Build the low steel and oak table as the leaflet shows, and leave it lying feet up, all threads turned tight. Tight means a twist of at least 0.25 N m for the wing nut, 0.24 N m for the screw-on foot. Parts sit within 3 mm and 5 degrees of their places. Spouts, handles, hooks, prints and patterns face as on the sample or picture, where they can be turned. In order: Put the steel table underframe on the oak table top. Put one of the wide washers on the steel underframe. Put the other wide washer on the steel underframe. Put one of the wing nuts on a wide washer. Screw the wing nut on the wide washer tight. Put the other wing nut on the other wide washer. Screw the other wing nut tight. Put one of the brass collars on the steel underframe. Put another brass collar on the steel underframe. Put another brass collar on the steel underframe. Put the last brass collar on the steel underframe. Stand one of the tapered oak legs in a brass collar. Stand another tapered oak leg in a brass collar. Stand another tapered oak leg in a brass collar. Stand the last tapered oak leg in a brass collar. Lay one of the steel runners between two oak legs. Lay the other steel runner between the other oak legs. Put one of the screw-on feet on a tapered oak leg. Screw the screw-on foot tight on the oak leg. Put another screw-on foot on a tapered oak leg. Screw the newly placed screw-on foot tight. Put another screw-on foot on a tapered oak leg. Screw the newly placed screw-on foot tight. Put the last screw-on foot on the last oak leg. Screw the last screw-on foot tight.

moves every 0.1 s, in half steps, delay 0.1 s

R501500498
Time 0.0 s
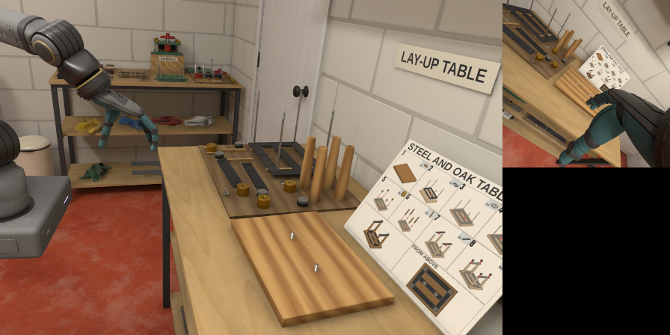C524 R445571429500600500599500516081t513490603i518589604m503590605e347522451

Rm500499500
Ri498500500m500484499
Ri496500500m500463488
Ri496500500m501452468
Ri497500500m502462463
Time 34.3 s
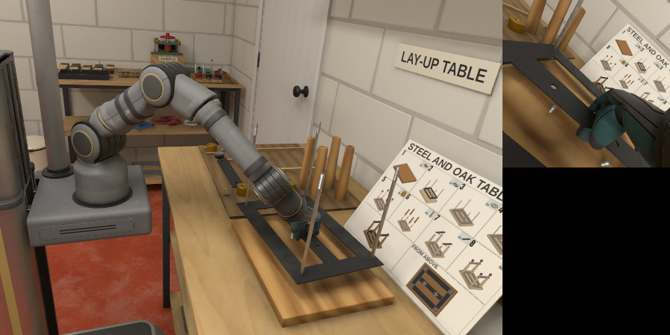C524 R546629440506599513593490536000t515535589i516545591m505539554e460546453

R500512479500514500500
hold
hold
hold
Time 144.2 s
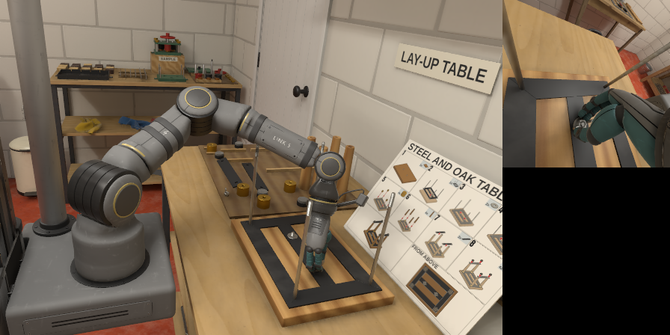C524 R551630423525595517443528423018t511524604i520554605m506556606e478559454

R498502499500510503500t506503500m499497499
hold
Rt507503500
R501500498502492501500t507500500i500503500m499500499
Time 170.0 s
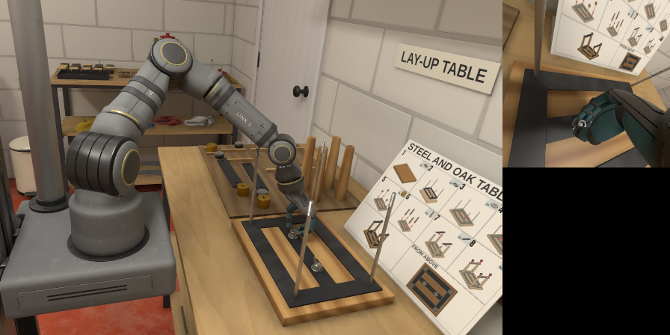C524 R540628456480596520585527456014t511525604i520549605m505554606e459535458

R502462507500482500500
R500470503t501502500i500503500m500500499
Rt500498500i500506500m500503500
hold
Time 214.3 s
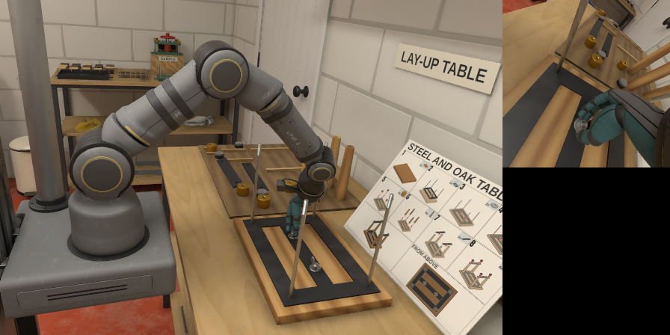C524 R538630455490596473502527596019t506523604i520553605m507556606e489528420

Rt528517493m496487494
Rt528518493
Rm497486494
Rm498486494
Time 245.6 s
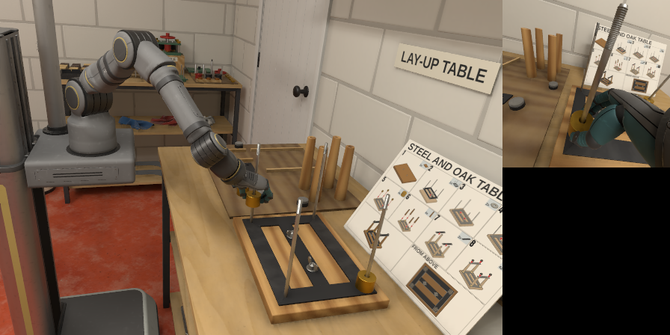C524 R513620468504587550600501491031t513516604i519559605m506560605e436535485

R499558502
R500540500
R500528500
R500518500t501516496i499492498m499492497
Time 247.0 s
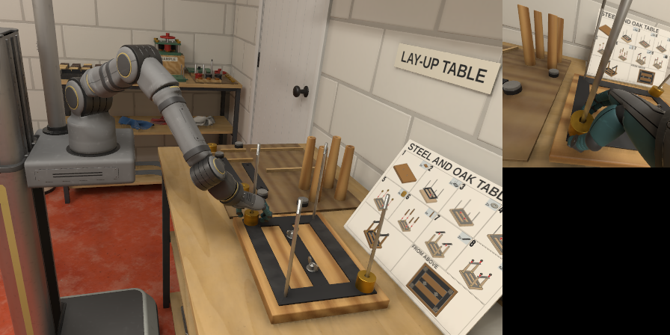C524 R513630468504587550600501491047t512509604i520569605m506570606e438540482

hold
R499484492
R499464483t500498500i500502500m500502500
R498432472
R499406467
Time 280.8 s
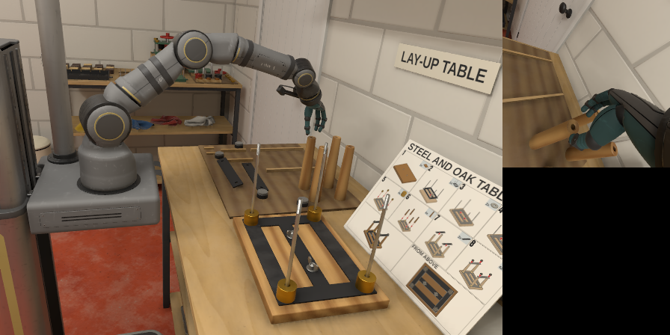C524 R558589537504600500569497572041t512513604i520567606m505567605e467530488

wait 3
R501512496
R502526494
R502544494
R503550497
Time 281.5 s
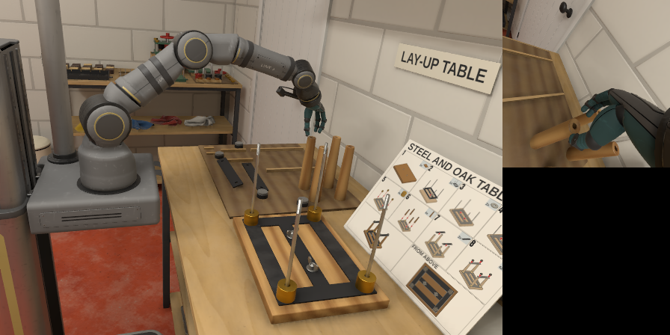C524 R558591536504600500569497572041t512513604i520567606m505567605e468531488

R500550497
R500542497
R500528497
hold
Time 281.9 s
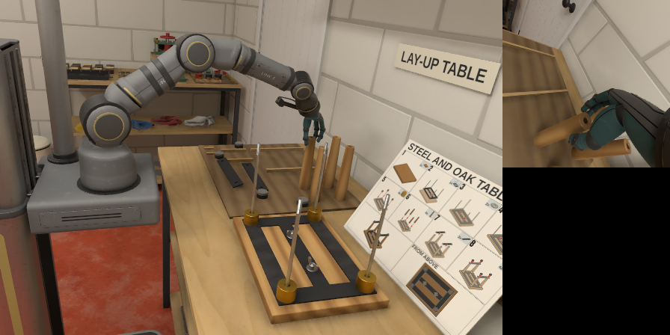C524 R558599536504600500569497572041t512513604i520567606m505567605e469532488

hold
Rt500503500i500497500m500498500
Rt500505500i500495500m500495500
Ri500495500
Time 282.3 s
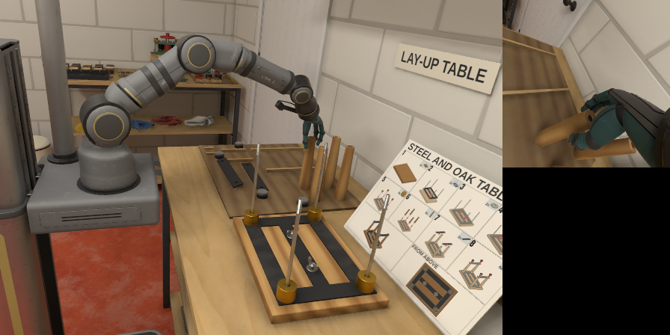C524 R558600536504600500569497572038t513515604i520564606m505565605e470533488

Rt500504500i500495500m500495500
Rt500504500i500494500m500495500
Ri500494500
Rt500504500i500494500m500496500
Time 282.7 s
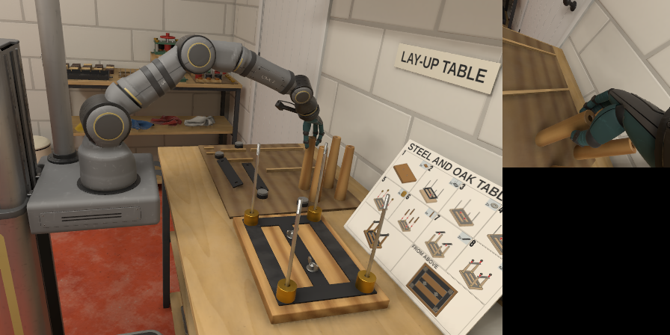C524 R558600536504600500569497572027t513519604i520558606m505559605e470533488

Rt500504500i500494500m500496500
Rt500499500i500499499m500496500
Ri500500499m500496500
Rm500496500
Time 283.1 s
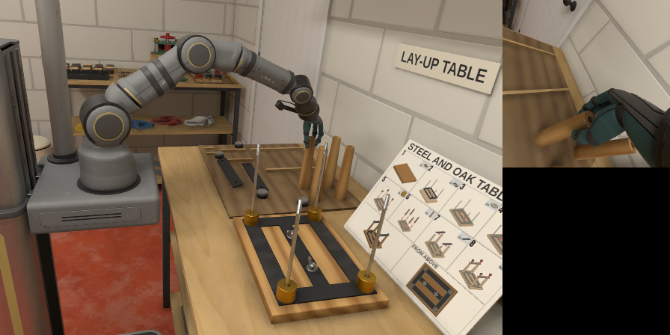C524 R558600536504600500569497572024t512519605i520556605m505555605e470532488

Rm500495500
Rt500504500i500499500m500499500
Rt501510498i499497499m500498498
Rt501513497i499496499m500498498
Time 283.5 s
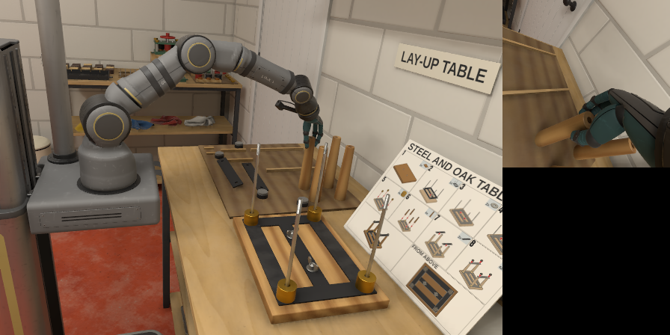C524 R558600536504600500569497572023t513519605i520556605m505554605e470532488

Ri499495499m500496498
Rt500512497i499494499m500494498
Rt501513496i499492498m500493497
Rt501513497
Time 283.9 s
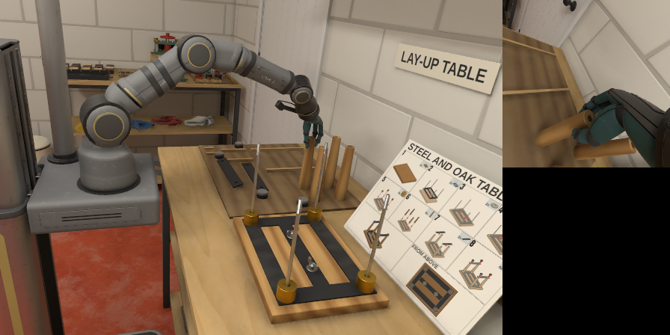C524 R558600536504600500569497572021t513521604i520556605m505554605e470533488

Rt501514497m500492497
hold
hold
hold
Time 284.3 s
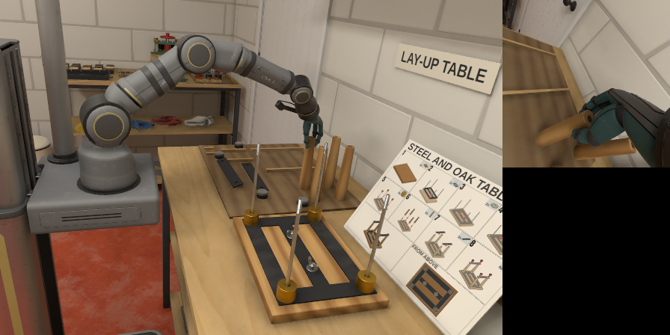C524 R558600536504600500569497572021t513521604i520555605m506553605e470533488

R500482500
R500462500
R498438499
R494424495
R478414486500502500500t501516495i499492498
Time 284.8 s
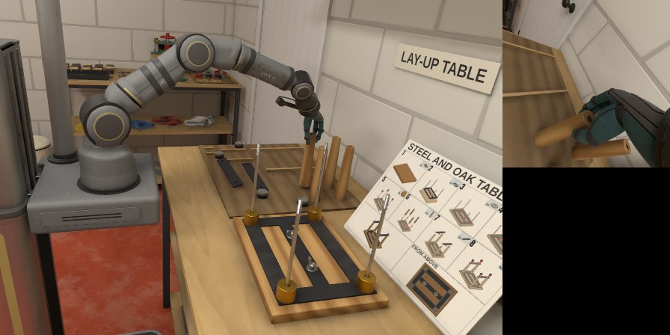C524 R558594536504600500569497572021t513521604i520555605m506553605e468531488

R461406475500506500500t501518495i499491498m499491497
R455398454500514500500t501520494i499490497m499490496
R460392432500518500500t501521494i499489497
R473390412500522500500
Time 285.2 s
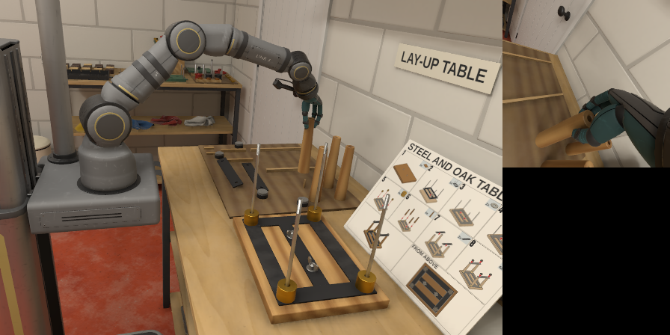C524 R553580532504600500572497569020t512521604i520555605m505553605e460521485

R483390399500524500500
R491392396500526500500
R495392394499528502500
R499394392499528502500
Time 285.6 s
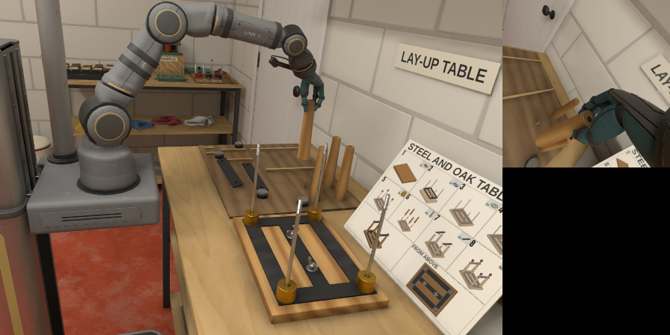C524 R550563517505600500581496559020t512522605i521555605m505553605e452514479

R501394391499528502500t503521493
R503396390500528500500
R505396389500528500500
R507400389500530500500
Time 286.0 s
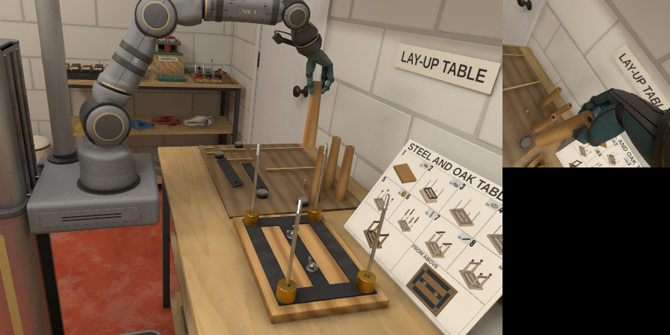C524 R550546500504600499589497546020t512522604i521555605m505553605e450512475

R512404390500532500500
R521422400500536500500
R527446418500538500500
R530480449500532500500
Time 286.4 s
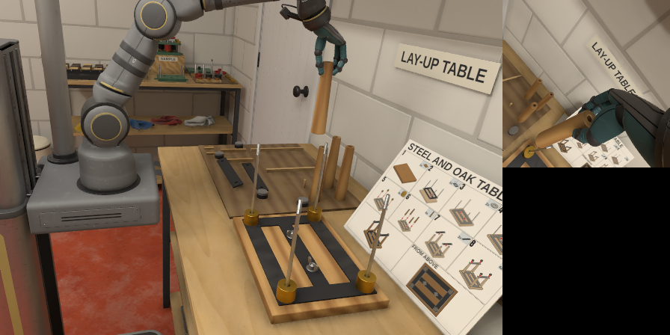C524 R552532484504600499595497530020t512522604i521555605m505553605e454514472

R528504479500524500500
R519514495500514500500
R512510502
hold
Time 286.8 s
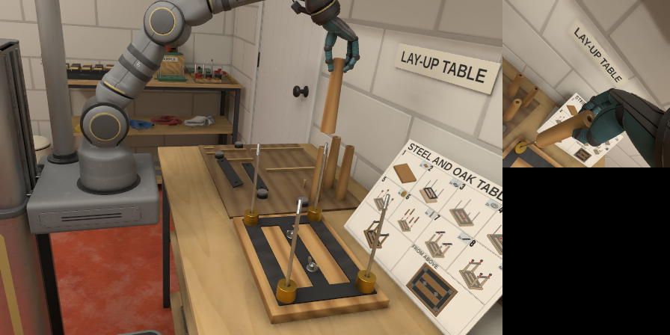C524 R556532480503600498598497517020t512522604i521555605m505553605e457516473

hold
hold
hold
Rt504520493i498489496
hold
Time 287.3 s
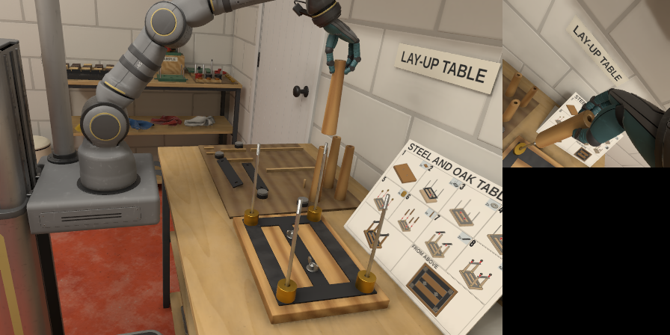C524 R556532480503600498599497517020t512522604i521555605m505553605e457516473

hold
R501510496
R502522494503500500500
R501530493504500501500
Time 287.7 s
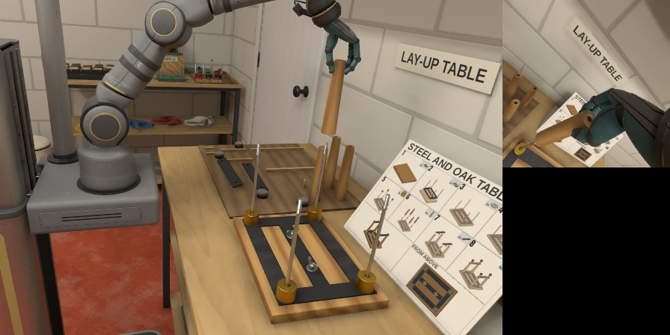C524 R557533479503600498599497517020t513522604i521555605m505553605e457516473

R500530494
R500528497
R501524498
R501522498
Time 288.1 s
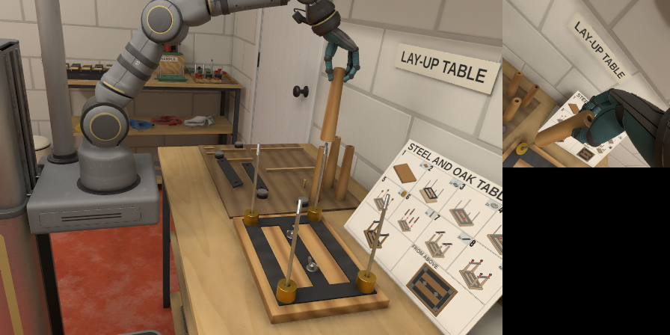C524 R557538479503600500599497517020t513522604i521555605m505553605e455515473

R501520498
hold
R500506500
hold
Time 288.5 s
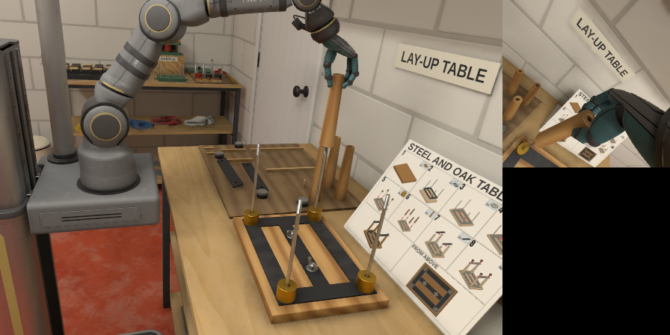C524 R557541479503600500599497517020t513522604i521555605m505553605e454514473

hold
Rt501520494
hold
hold
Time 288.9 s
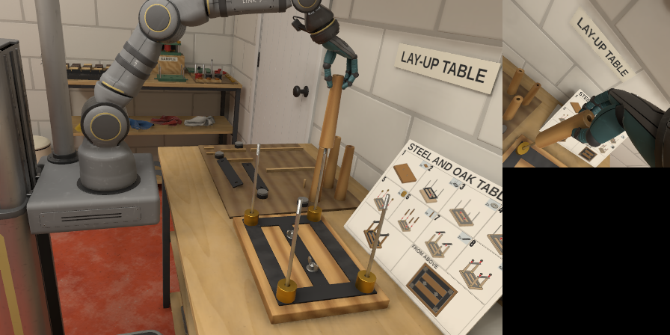C524 R557541479503600500599497517020t513522604i521555605m505553605e454514473

hold
hold
R501502498
R501514498
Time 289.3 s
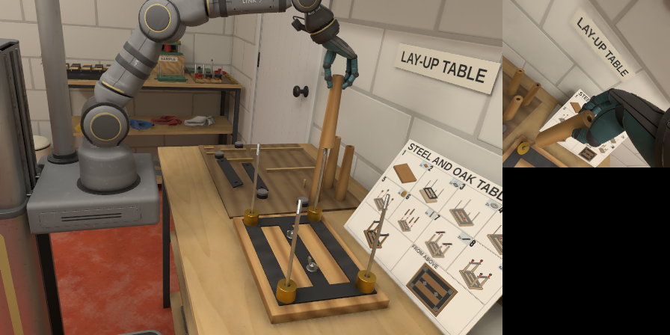C524 R557541479503600500599497517020t512521604i520555605m505553605e454514473

R501532498
R500558500
R498582499e485494508
R500604500
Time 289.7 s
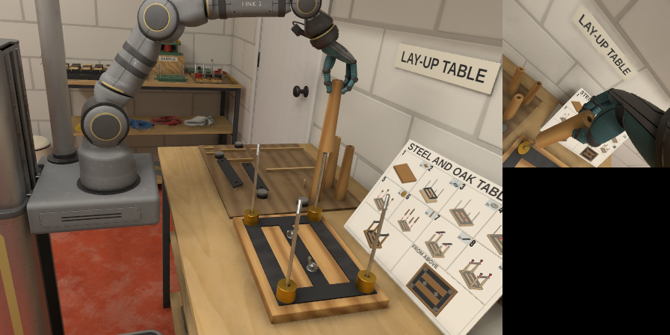C524 R557546479503600500599497517020t512521604i520555605m505553605e453514473

R500620500
R500628500
R498630499
R498622499
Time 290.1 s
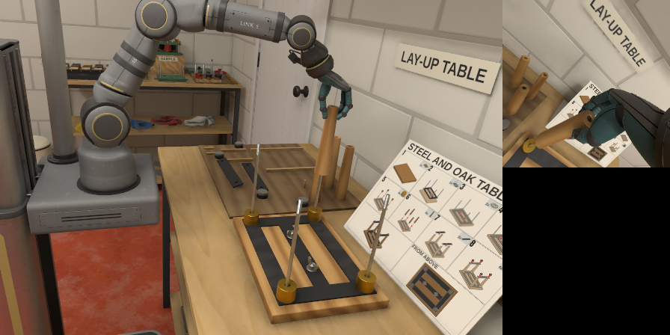C524 R557565479503600500599497517020t512521604i520555605m505553605e452514474

R498608499
R500586500
R501564498
R500544500
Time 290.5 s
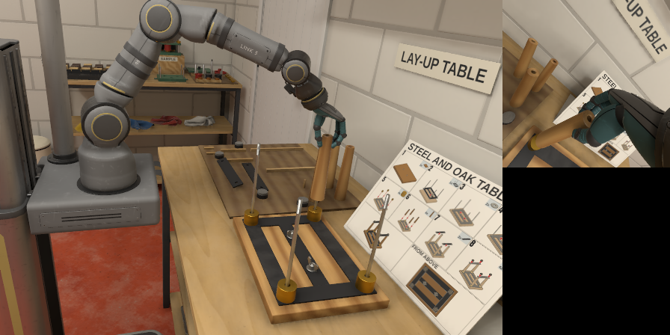C524 R557582479503600500599497517020t512521604i520555605m505553605e455515475

R500532500
R498522499
R500516500t502516496i498492498m500493497
Rt501505499i499497499m500498499
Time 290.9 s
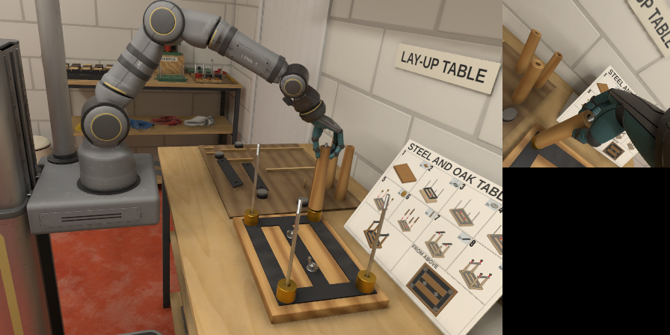C524 R557587479503600500599497517020t512521604i520555605m505553605e456516474

Rt500499500i500501500m500501500
Rt500499500m500501500
Rt500498500i500502500m500502500
Rt500498500i500502500m500502500
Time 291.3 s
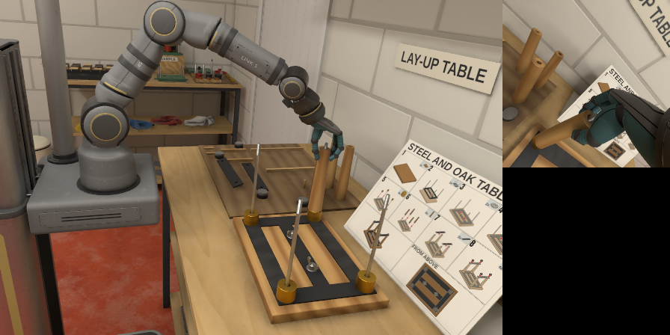C524 R557588479503600500599497517024t512519604i520556605m505555605e456516475

Rt500495500i500506500m500508500
Rt501493500i500508500m500510500
Rt501495500
Rt501498500
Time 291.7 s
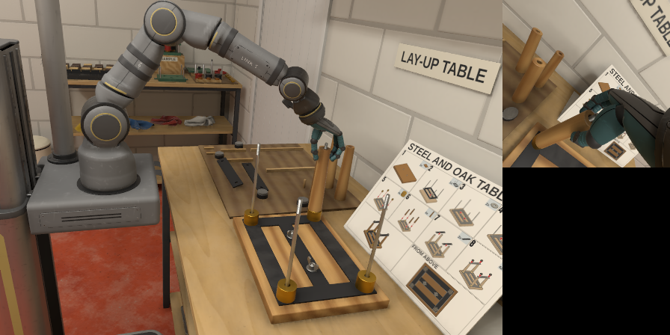C524 R557588479503600500599497517036t512514605i520563605m505563605e456516475

hold
hold
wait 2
R501482498
R501460498t500499500i500501500m500501500
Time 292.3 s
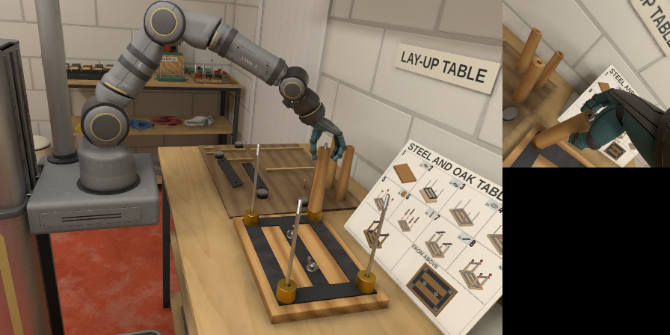C524 R557588479503600500599497517039t513513604i520565605m505565605e456516474

R502428501500498500500
R501408511500494500500
R505422538500480500500i500501500
R507452569500468500500
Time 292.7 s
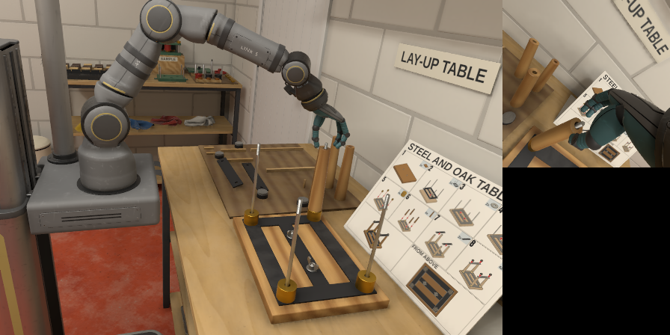C524 R557576481503600500598497520041t513513604i520566605m505566605e454514474

R512490601500456500500
R513520624497450500500
R514540635498448499500
R516550636498448499500
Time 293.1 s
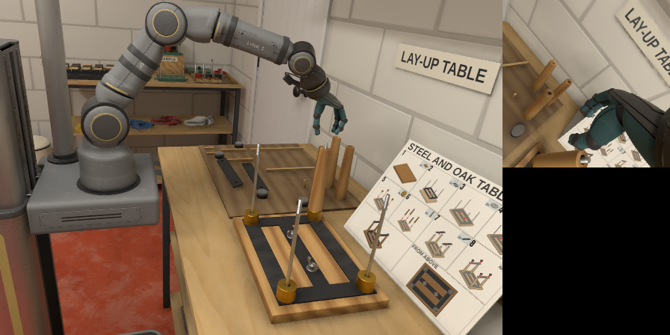C524 R559576498503600499590497543041t513513604i520566605m505566605e458518476

R519556620500448500500
R523558600500450500500
R522554563501458498500
R521544531501468498500
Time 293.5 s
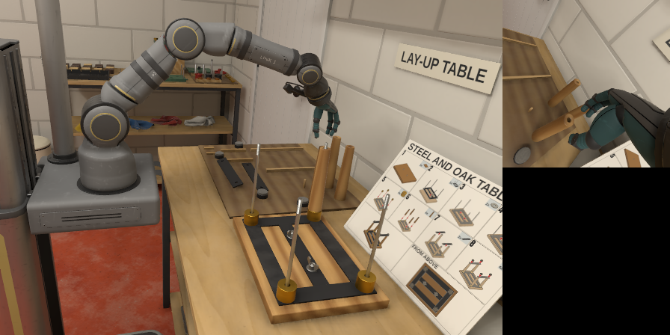C524 R562585515503600499575498566041t513513604i520566605m505566605e467526479

R515528510501480498500
hold
R504506498
hold
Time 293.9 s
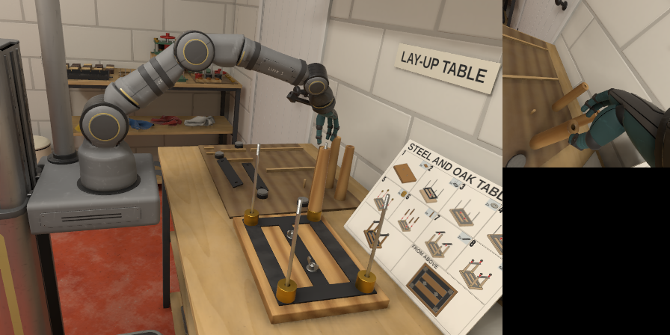C524 R564589516504600500569497572041t513513604i520566605m505566605e471529479

hold
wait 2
R500512497
R501526496
R501542496
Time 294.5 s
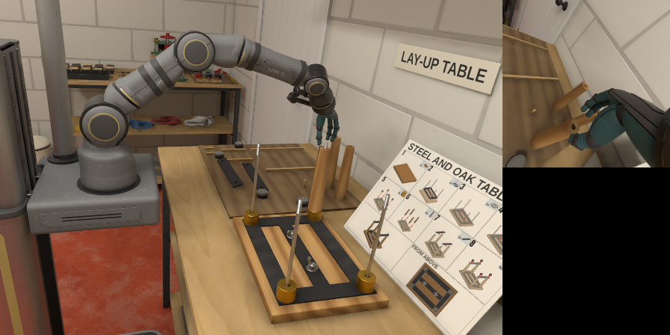C524 R564590516504600500569497572041t513513604i520566605m505566605e471530478

R500550497
R500550497
R500544497
hold
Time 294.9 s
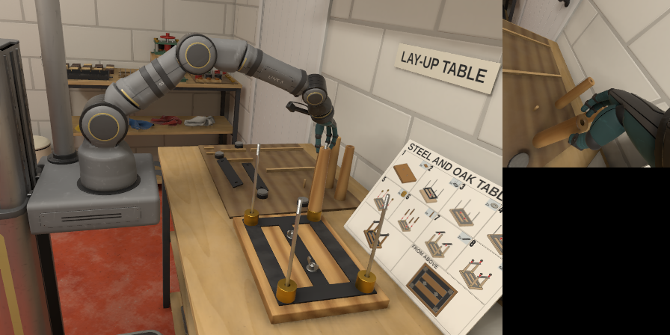C524 R564597516504600500569497572041t513513604i520566605m505566605e472531478

hold
R500504500
Rt500503500i500497500m500497500
Rt500505500i500495500m500495500
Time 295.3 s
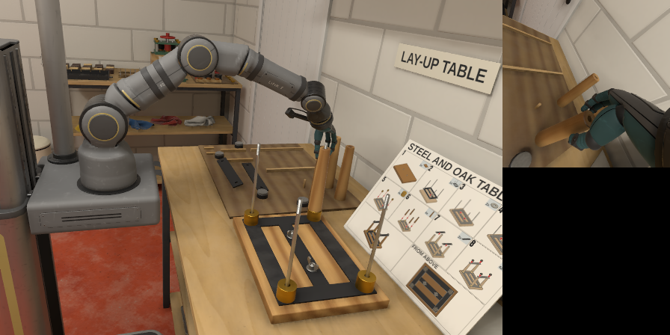C524 R564600516504600500569497572041t513513604i520566605m505566605e473532478

Rt500505500
Rt500505500i500495500m500495500
Rt500504500i500496500m500495500
Rt500504500i500496500m500495500
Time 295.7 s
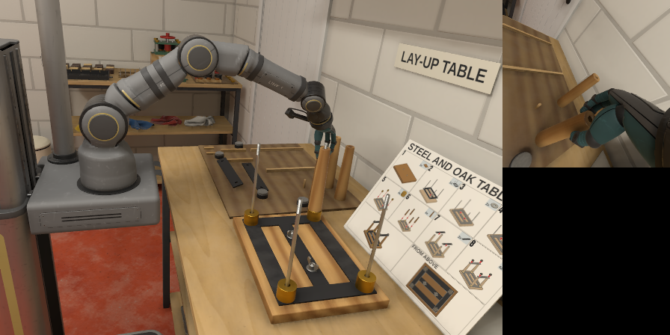C524 R564600516504600500569497572030t513518605i520561605m505561605e473532478

Rt500504500i500496500m500495500
Rt500504500i500496500m500495500
Rt499500500i500496500m500495500
Rt500504499i499499500m500498499
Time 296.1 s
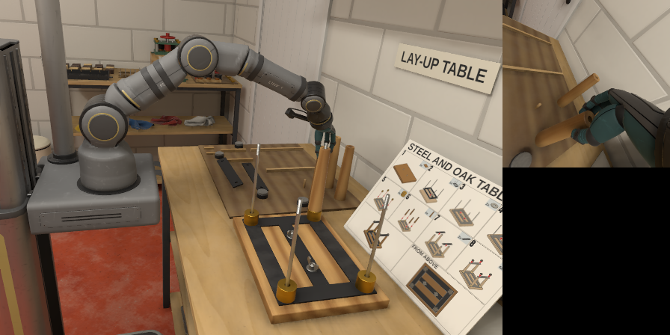C524 R564600516504600500569497572023t513520605i520557605m505555606e473532478

Rt501513497i499496499m500496498
Rt502522493i499493497m500493496
Rt502522493i499491497m500491496
Rt502522493i499489497m499489496
Rt502520493
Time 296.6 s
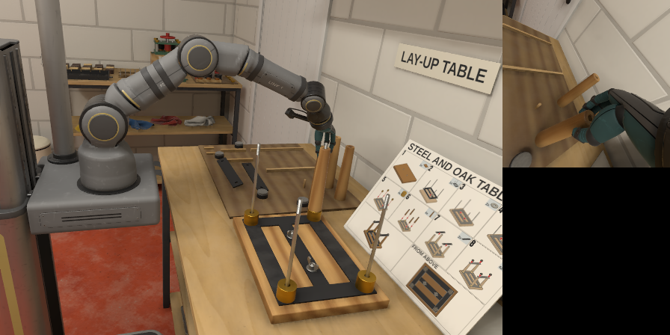C524 R564600516504600500569497572020t513523604i520557605m506555605e473532478

Ri498489497
Rt502521493m500490496
hold
Rt500514496i499492498m501493497
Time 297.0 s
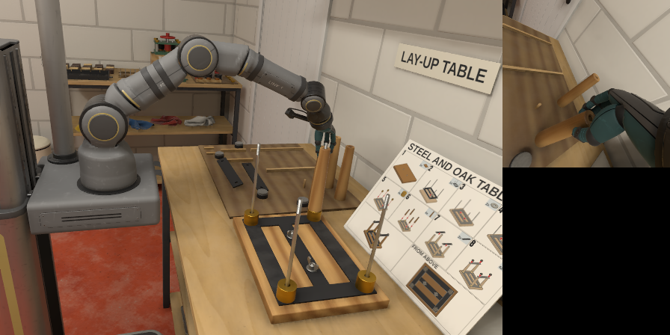C524 R564600516504600500569497572020t513523604i520556605m504555605e473532478

R500496497
R501482498e495496509
R500464497
R498442499
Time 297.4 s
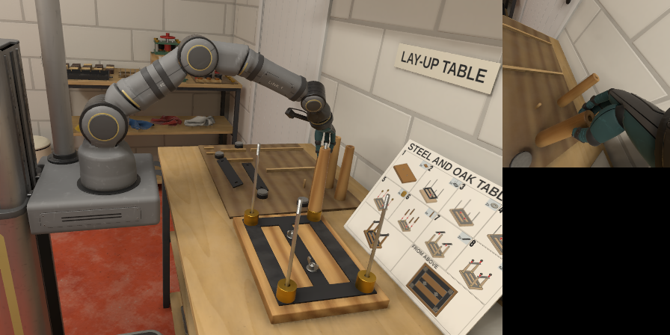C524 R564599516504600500569497572021t513522604i521556605m505555605e472531479

R488428495500502500500
R462428483500508500500t501516495i498492498m500492497
R433438467500514500500t502518495i498491498m500491497
R416440442500520500500t502520493i498490497m499490496
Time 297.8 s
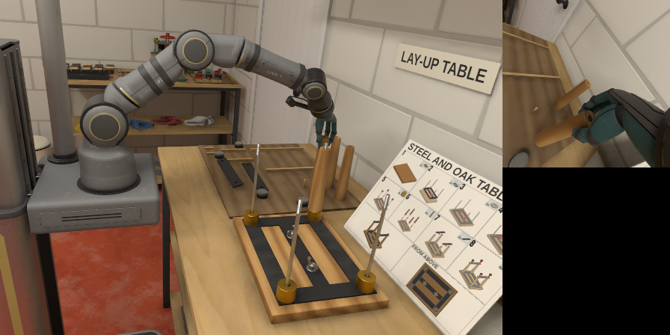C524 R561589515504600500571497571021t513522604i521556605m506555605e466524478

R414440419500524500500t502521493i498489497
R426436398499528502500
R440432384499530502500
R455430376499530502500
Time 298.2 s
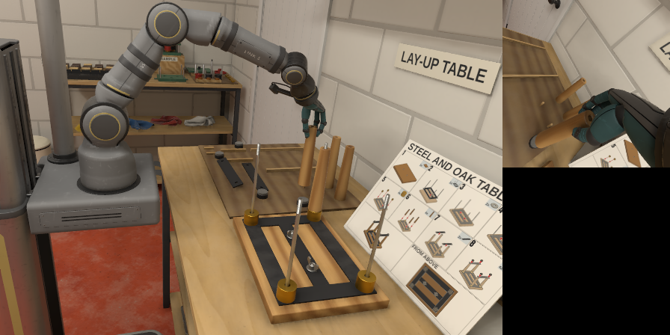C524 R549579502504600500579497561020t513523604i521556605m504555605e451513473

R462430371502528501500
R469430369502528501500
R473430367500528500500
R476428367499528502500
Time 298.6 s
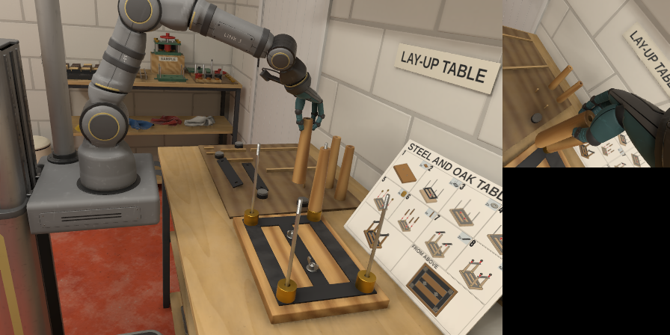C524 R543568483504600500588496548020t513523604i521556605m504555605e441508467

R477428369499528502500
R480428368499528502500
R480430368500528500500
R483430368500528500500
